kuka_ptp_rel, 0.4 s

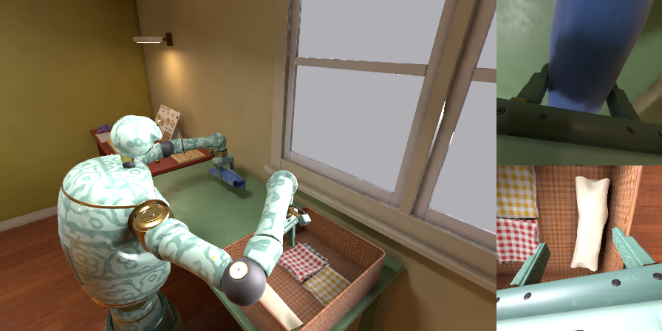R joints 108 80 -80 116 -149 151 47, 386 -432 238, -6 -16 -99, -96 -26 10, 89. L joints 91 37 -79 57 123 -99 -41, 642 292 112, 8 -23 -97, 100 0 8, 72. Torso joints 286. Base. Camera -69 -872 819, 54 73 -43, 80 -60 0

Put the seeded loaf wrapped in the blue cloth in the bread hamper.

L: GRIP(70.2)
